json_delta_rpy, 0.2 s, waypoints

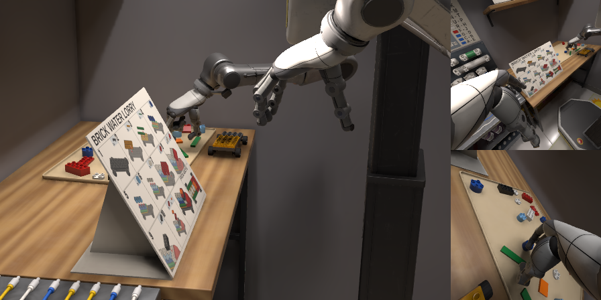R 492 -282 46, 7 -12 -99, 82 58 -1, 20, tips 15 25 122, 17 77 124, 7 47 80, -11 44 71. L 31 500 345, -7 -33 -94, -98 19 0, 104, tips 9 10 133, 25 -112 135, 6 -113 135, -11 -113 131. Base. Camera -87 1430 578, 24 -92 -30, -97 -26 2

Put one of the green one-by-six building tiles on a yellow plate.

{"right": {"position": {"x": 2.1, "y": 1.9, "z": -4.5}, "rotation": {"roll": 0.4, "pitch": -0.4, "yaw": 0.2}, "thumb": {"thumb_x": 0.5, "thumb_y": -0.2, "thumb_z": 0.1}, "index": {"index_x": 0.0, "index_y": 0.1, "index_z": 0.0}, "middle": {"middle_x": -0.8, "middle_y": 0.1, "middle_z": 0.3}, "ring": {"ring_x": 0.0, "ring_y": -0.6, "ring_z": -0.7}}, "left": {"position": {"x": -0.6, "y": 0.2, "z": -0.7}, "rotation": {"roll": -0.2, "pitch": -0.3, "yaw": 0.0}, "index": {"index_x": 0.1, "index_y": 0.0, "index_z": 0.0}}, "base": {"forward": -0.1, "left": -0.1, "turn_left": 0.0}}
